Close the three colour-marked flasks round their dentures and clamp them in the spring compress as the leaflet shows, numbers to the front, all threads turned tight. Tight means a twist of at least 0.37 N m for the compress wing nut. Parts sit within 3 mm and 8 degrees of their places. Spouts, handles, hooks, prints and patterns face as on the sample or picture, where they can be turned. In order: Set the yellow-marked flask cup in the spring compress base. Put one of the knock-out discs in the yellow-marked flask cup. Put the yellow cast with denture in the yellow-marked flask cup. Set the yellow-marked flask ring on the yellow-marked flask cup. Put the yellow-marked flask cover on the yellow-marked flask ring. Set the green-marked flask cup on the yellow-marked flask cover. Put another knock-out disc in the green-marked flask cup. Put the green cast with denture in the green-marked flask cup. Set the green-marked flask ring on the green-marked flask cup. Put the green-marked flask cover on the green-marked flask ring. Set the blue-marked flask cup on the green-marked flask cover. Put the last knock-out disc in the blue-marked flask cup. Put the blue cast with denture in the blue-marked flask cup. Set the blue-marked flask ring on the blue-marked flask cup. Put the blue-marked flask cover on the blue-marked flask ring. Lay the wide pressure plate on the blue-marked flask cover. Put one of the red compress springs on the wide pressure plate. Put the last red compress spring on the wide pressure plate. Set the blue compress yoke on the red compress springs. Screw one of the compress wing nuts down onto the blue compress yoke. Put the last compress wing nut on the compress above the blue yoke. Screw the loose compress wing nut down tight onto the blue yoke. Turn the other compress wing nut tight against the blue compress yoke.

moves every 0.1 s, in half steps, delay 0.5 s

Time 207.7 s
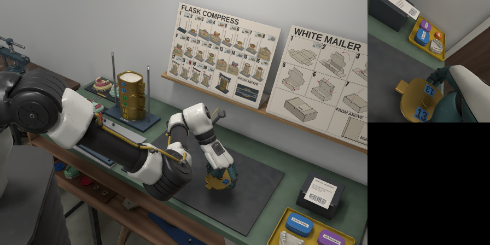C536 R535703465500600500575500434078t515502625i524595625m506595625r490542556l478542551e492646404

R449468564502452500500
R459474549500464500500
R474480530500478500500
hold
hold
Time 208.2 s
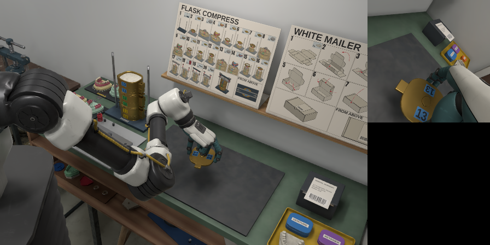C536 R521696484500600499597500474078t515502625i524595625m506595625r490543556l478542551e482654410

hold
hold
hold
hold
R498492498500498500500 B501502499
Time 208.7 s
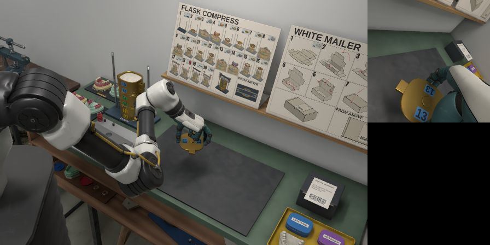C536 R513692495500600499600500500078t515502625i524595625m506595625r490543556l478542551e476657415

Rt500530498m501485499 B505507495
B511515490
B517524484
B522532479
B528540474
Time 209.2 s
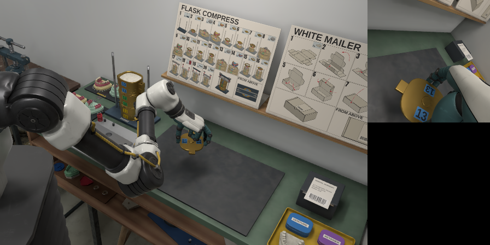C536 R513692495500600500600500500078t515502625i524595625m506595625r490543556l478542551e476657415

B533545471
B537551467
B539554464
B542557462
B543558461
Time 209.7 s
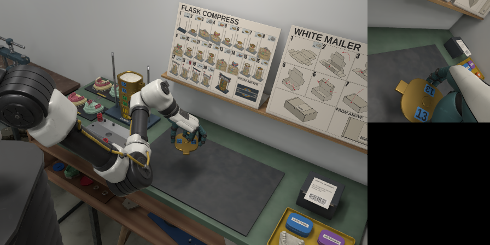C536 R507692494500600500600500496078t514502625i524594625m507595625r490543556l478542551e468657416

B543559460
Rt502530498i498483500m499484499 B542557461
B541555463
B539553465
B535548468
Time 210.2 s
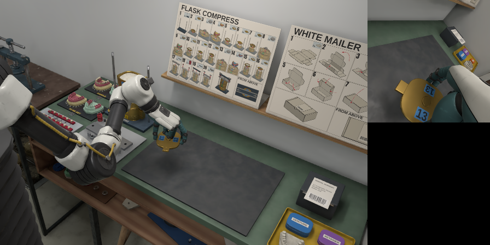C536 R491692497500600500599500484078t514502625i524594625m507595625r490543556l478542551e444657424

B532544471
B526536476
B521529480
B515522485
B509514491
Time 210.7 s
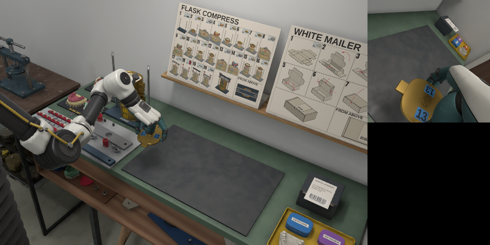C536 R475692502500600499596500471078t515501625i523594625m507594625r490543556l478542551e418657436

hold
hold
hold
hold
hold
